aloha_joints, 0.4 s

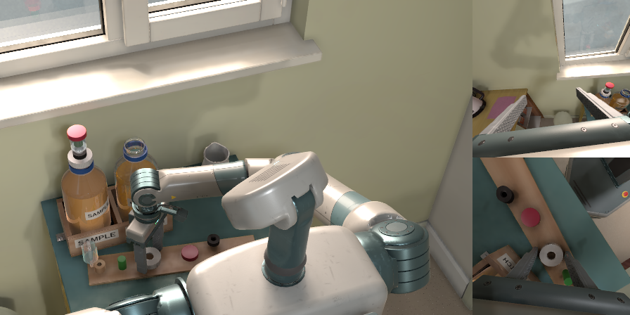R joints 64 3 -86 81 -116 87 -147, 561 93 23, 0 0 -100, -70 71 0, 70. L joints 28 101 19 126 87 -85 -137, 478 518 625, 79 15 -59, 15 -99 -5, 128. Torso joints 705. Base. Camera -583 375 1598, 64 -28 -72, -36 -93 5
[0.493, 1.755, 0.331, 2.191, 1.518, -1.480, -2.394, 1.00, 1.112, 0.057, -1.510, 1.412, -2.029, 1.525, -2.572, 0.55, 0.705, 0.000, 0.000, 0.000]

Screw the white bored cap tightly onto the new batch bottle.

[0.493, 1.756, 0.331, 2.191, 1.518, -1.480, -2.394, 1.00, 1.111, 0.056, -1.512, 1.408, -2.031, 1.522, -2.574, 0.35, 0.705, 0.000, 0.000, 0.000]
